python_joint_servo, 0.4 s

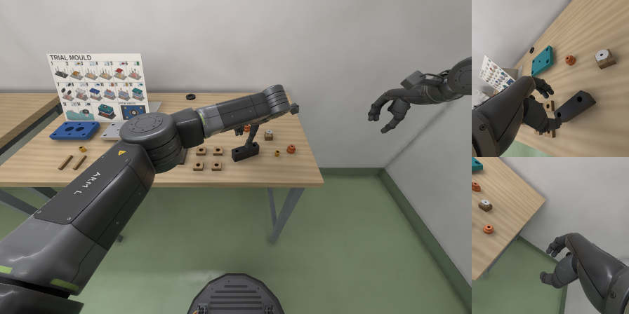R joints 123 73 -114 93 86 -60 22, 521 -441 205, 0 0 -100, 100 0 0, 43, tips 15 18 124, 23 75 125, 6 75 125, -10 40 66, -21 39 60. L joints 87 -7 -88 56 46 -99 78, 579 -31 94, -11 23 -97, -92 -39 1, 54, tips 15 -13 124, 24 -81 125, 6 -81 125, -10 -40 66, -21 -40 60. Torso joints 298. Base. Head 0 46. Camera 92 -4 527, 67 0 -74, 0 -100 0
right.servo_j([2.144, 1.271, -1.981, 1.625, 1.496, -1.055, 0.380])
right.gripper.move(0.043)
right.move_thumb(0.015, 0.018, 0.124)
right.move_index(0.023, 0.075, 0.125)
right.move_middle(0.006, 0.075, 0.125)
right.move_ring(-0.010, 0.040, 0.066)
right.move_little(-0.021, 0.039, 0.060)
left.servo_j([1.525, -0.131, -1.532, 0.974, 0.810, -1.730, 1.369])
left.gripper.move(0.054)
left.move_thumb(0.015, -0.013, 0.124)
left.move_index(0.024, -0.081, 0.125)
left.move_middle(0.006, -0.081, 0.125)
left.move_ring(-0.010, -0.040, 0.066)
left.move_little(-0.021, -0.040, 0.060)
torso.move(0.298)
base.move(0.000, 0.000, 0.000)
head.move(-0.001, 0.798)

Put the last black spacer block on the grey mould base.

right.servo_j([2.144, 1.269, -1.982, 1.626, 1.495, -1.055, 0.383])
right.move_index(0.023, 0.076, 0.126)
right.move_middle(0.006, 0.076, 0.125)
left.servo_j([1.490, -0.258, -1.552, 0.774, 0.784, -1.668, 1.352])
left.move_thumb(0.015, -0.012, 0.124)
left.move_index(0.024, -0.082, 0.125)
left.move_ring(-0.011, -0.040, 0.066)
left.move_little(-0.021, -0.040, 0.059)
